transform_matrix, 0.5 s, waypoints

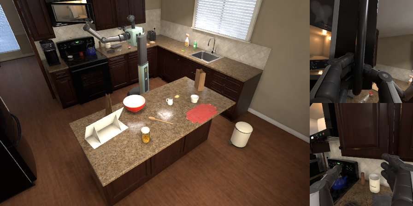R 636 -316 1404, 97 16 16, 17 -99 1, 95, tips 0 -57 145, 23 55 147, 0 55 147, -23 56 146. L 575 424 1690, 30 -88 37, -95 -32 1, 0, tips 0 -3 138, 23 -7 144, 0 -14 146, -23 9 140. Base. Camera -1944 2592 2303, 42 -69 -59, -86 -52 0
right matrix: -0.163 0.166 0.973 0.636 -0.022 -0.986 0.164 -0.316 0.986 0.006 0.164 1.404; gripper: 0.095; thumb: 0.000 -0.057 0.145; index: 0.023 0.055 0.147; middle: 0.000 0.055 0.147; ring: -0.023 0.056 0.146
left matrix: -0.113 -0.946 0.303 0.575 0.351 -0.323 -0.879 0.424 0.930 0.007 0.368 1.690; gripper: 0.000; thumb: 0.000 -0.003 0.138; index: 0.023 -0.007 0.144; middle: 0.000 -0.014 0.146; ring: -0.023 0.009 0.140
base: 0.000 0.000 0.000

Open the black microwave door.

right matrix: -0.163 0.166 0.973 0.636 -0.023 -0.986 0.164 -0.316 0.986 0.004 0.164 1.404; thumb: 0.000 -0.058 0.145
left matrix: -0.113 -0.947 0.301 0.575 0.353 -0.321 -0.879 0.425 0.929 0.007 0.371 1.689; gripper: 0.006; thumb: 0.000 0.003 0.138; index: 0.023 -0.011 0.144; middle: 0.000 -0.021 0.148; ring: -0.023 0.004 0.141
